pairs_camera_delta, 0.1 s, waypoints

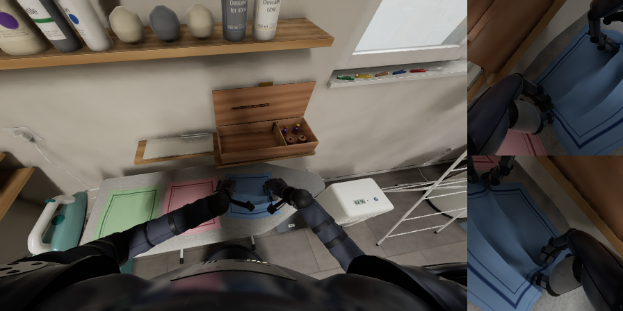R 168 182 739, -2 55 83, -42 -76 49, 20, tips 15 29 123, 24 64 125, 6 64 125, -10 40 65, -22 39 58. L -13 179 710, 0 57 82, -19 81 -56, 4, tips 15 -37 124, 24 -55 125, 6 -58 126, -10 -40 63, -21 -39 56. Base. Head 0 54. Camera 1602, 0 -58 -81

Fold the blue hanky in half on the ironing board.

R: position x=+1 y=+0 z=+0 grip=+13 thumb thumb_x=+0 thumb_y=-9 thumb_z=+0 index index_x=+0 index_y=+6 index_z=+0 middle middle_x=+0 middle_y=+6 middle_z=+0 ring ring_x=+0 ring_y=+0 ring_z=+1 little little_x=+0 little_y=+0 little_z=+0 | L: position x=+1 y=-3 z=+1 grip=+9 thumb thumb_x=+0 thumb_y=+4 thumb_z=+0 index index_x=+0 index_y=-6 index_z=+0 middle middle_x=+0 middle_y=-3 middle_z=-1 ring ring_x=+0 ring_y=+0 ring_z=+2 little little_x=+0 little_y=+0 little_z=+2 | base forward=+0 left=+0 turn_left=+0.0 | head pan=+0.4 tilt=-0.3
